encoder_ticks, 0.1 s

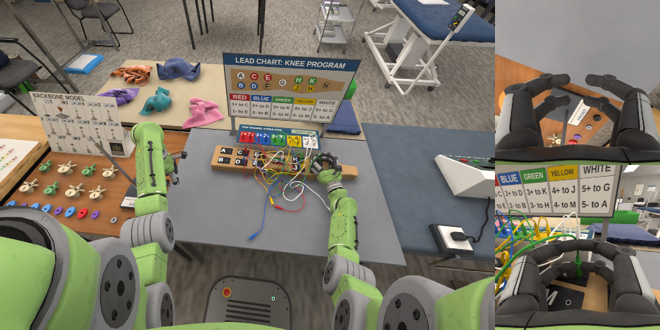R joints 19 1 22 47 130 -45 -23, 678 -253 846, 97 26 1, 26 -97 1, 0, tips 18 -5 130, 18 5 130, -18 11 128, -18 -9 128. L joints 22 -9 69 41 45 -126 46, 491 363 845, 0 0 -100, -92 -39 0, 20, tips 19 18 131, 18 -18 130, -18 -18 131, -18 17 131. Torso joints 705. Base. Camera 101 9 1542, 57 6 -82, 11 -99 0
2260,2061,2294,2584,3527,1535,1789,0,18,-5,130,18,5,130,-18,11,128,-18,-9,128,2297,1944,2834,2517,2558,610,2569,20,19,18,131,18,-18,130,-18,-18,131,-18,17,131,705,0,0,2048

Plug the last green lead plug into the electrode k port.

2259,2067,2284,2575,3533,1534,1783,0,18,13,116,18,-22,107,-18,-15,110,-18,17,109,2295,1948,2833,2514,2557,609,2571,19,19,18,131,18,-18,130,-18,-18,131,-18,17,131,704,0,0,2048
